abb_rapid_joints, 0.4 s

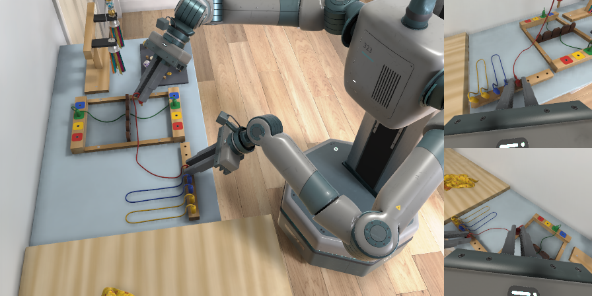R joints 75 49 -50 110 -122 82 37, 744 -272 935, 73 18 -66, 24 -97 0, 12. L joints 74 20 -71 106 -135 73 46, 702 -76 805, 59 -44 -68, -59 -81 0, 21. Torso joints 480. Base. Camera 981 554 1723, -33 -54 -77, -86 51 1
T_ROB_R: MoveAbsJ [75.0,48.5,-49.6,109.7,-121.9,82.1,37.1], vmax, fine, tool0;
T_ROB_R: g_MoveTo 12.2;
T_ROB_L: MoveAbsJ [73.8,19.6,-70.6,106.3,-135.0,73.1,45.9], vmax, fine, tool0;
T_ROB_L: g_MoveTo 21.0;
Set_torso [480.4];
Set_base [0.0,0.0,0.0];

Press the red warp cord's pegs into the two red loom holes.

T_ROB_R: MoveAbsJ [74.9,48.7,-49.5,109.5,-122.0,82.0,37.0], vmax, fine, tool0;
T_ROB_R: g_MoveTo 0.0;
T_ROB_L: MoveAbsJ [73.4,19.2,-70.9,105.3,-135.4,72.4,45.6], vmax, fine, tool0;
Set_base [0.0,-0.1,0.0];
